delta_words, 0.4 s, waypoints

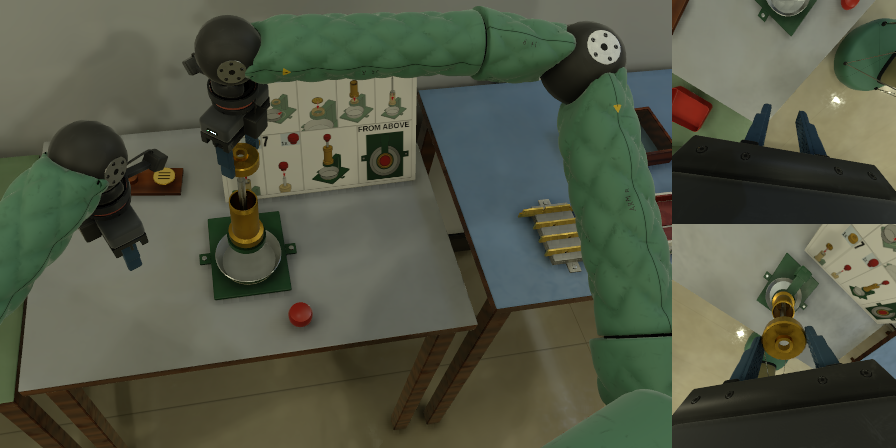R -103 756 641, 1 100 0, 48 0 88, 57. L -258 792 483, 0 100 0, 59 0 -81, 36. Camera 1085, 5 82 56, 100 -6 0

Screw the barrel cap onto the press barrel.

R left 3 down 49 ccw 1 close 10 L down 1 tipaway 0
